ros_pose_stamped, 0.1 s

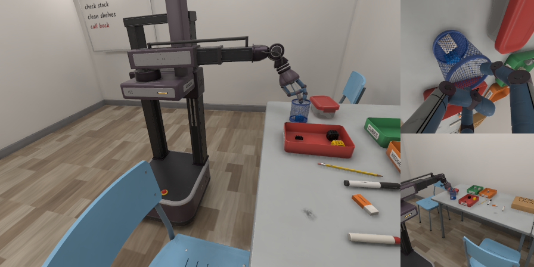R 47 783 102, 18 50 -85, 29 80 53, 43, tips 0 28 103, 26 15 147, -26 15 147. Camera 1057 650 455, -83 -31 -47, -31 95 -8
pose: {position: {x: 0.0474, y: 0.7831, z: 0.1017}, orientation: {x: 0.168, y: 0.947, z: 0.271, w: 0.049}}
gripper: {position: 0.0431}
thumb: {thumb_x: 0.0000, thumb_y: 0.0284, thumb_z: 0.1026}
index: {index_x: 0.0260, index_y: 0.0152, index_z: 0.1465}
middle: {middle_x: -0.0262, middle_y: 0.0148, middle_z: 0.1466}

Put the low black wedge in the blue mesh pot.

pose: {position: {x: 0.0487, y: 0.7834, z: 0.1062}, orientation: {x: 0.173, y: 0.941, z: 0.290, w: 0.040}}
gripper: {position: 0.0433}
thumb: {thumb_x: 0.0000, thumb_y: 0.0284, thumb_z: 0.1025}
index: {index_x: 0.0261, index_y: 0.0154, index_z: 0.1465}
middle: {middle_x: -0.0267, middle_y: 0.0145, middle_z: 0.1473}
